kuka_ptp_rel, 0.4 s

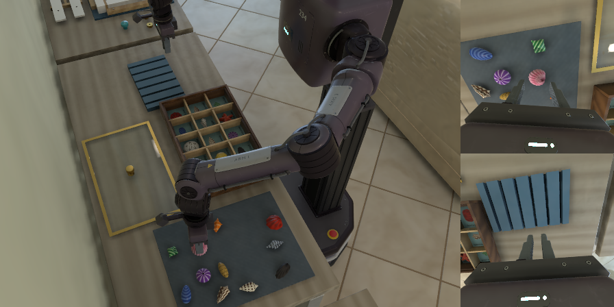R joints 100 80 -113 103 -76 -1 -67, 409 -423 132, 0 0 -100, 0 -100 0, 16. L joints 88 43 -115 73 -64 6 -72, 546 314 56, 0 0 -100, -24 -97 0, 52. Torso joints 798. Base. Camera 687 898 1198, -23 -57 -79, -93 37 0

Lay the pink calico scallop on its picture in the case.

R: PTP_REL {A1 0.01, A2 0.06, A3 0.00, A4 0.06, A5 0.00, A6 -0.03, A7 0.00}
L: PTP_REL {A1 -4.10, A2 -2.14, A3 -0.59, A4 -3.84, A5 3.51, A6 -0.28, A7 -0.88}
L: GRIP(48.8)
